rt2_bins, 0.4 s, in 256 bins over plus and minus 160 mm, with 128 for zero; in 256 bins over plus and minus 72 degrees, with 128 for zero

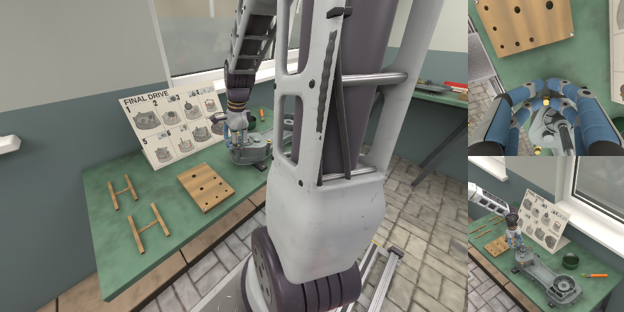R 690 -180 123, 4 3 -100, 97 -22 3, 3, tips 18 -10 145, 18 9 145, -18 12 146, -18 -13 146. Base. Head -39 40. Camera 303 136 490, 59 -48 -64, -63 -77 0

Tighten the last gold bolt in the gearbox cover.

0 133 125 128 130 126 85 253 128 127 128 128 129 128 128 129 128 128 126 128 128 128 128 128 128
